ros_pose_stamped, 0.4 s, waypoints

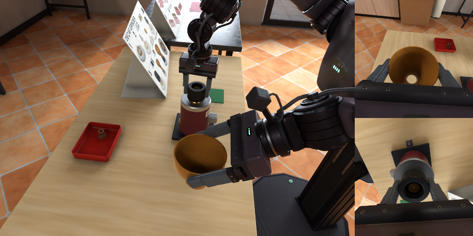R 525 -129 170, 0 0 -100, 92 -40 0, 59. L 604 230 284, 79 -25 -56, -29 -96 0, 94. Base. Camera 693 513 641, -12 -74 -67, -99 15 2
right_pose: {position: {x: 0.5247, y: -0.1291, z: 0.1701}, orientation: {x: -0.837, y: -0.547, z: 0.001, w: 0.000}}
right_gripper: {position: 0.0586}
left_pose: {position: {x: 0.6043, y: 0.2296, z: 0.2836}, orientation: {x: 0.872, y: -0.131, z: 0.466, w: 0.071}}
left_gripper: {position: 0.0944}
base: {forward: 0.0000, left: 0.0000, turn_left: 0.000}

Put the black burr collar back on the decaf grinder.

right_pose: {position: {x: 0.5238, y: -0.1286, z: 0.1695}, orientation: {x: -0.995, y: -0.099, z: 0.002, w: 0.000}}
right_gripper: {position: 0.0488}
left_pose: {position: {x: 0.6040, y: 0.2296, z: 0.2837}, orientation: {x: 0.872, y: -0.131, z: 0.466, w: 0.071}}
left_gripper: {position: 0.0883}
